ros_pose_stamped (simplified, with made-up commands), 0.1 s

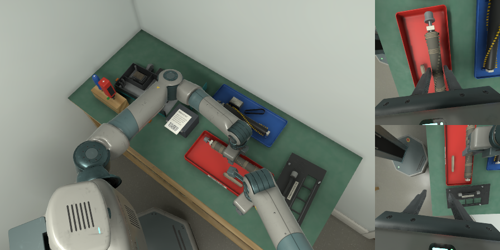R 504 -38 266, 0 0 -100, 94 33 0, 72. L 570 184 92, 0 0 -100, 85 53 0, 41. Base. Camera 303 -175 1297, 10 43 -89, 93 -36 -7
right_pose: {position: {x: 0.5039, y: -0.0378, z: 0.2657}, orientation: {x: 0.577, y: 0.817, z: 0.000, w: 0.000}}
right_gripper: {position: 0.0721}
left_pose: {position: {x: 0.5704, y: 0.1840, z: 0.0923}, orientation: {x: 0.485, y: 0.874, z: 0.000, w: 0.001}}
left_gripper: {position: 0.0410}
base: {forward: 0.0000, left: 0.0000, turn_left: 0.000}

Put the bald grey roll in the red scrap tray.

right_pose: {position: {x: 0.5036, y: -0.0375, z: 0.2658}, orientation: {x: 0.577, y: 0.817, z: 0.000, w: 0.001}}
left_pose: {position: {x: 0.5700, y: 0.1855, z: 0.0857}, orientation: {x: 0.485, y: 0.875, z: 0.001, w: -0.001}}
left_gripper: {position: 0.0311}
base: {forward: 0.0000, left: -0.0001, turn_left: 0.000}
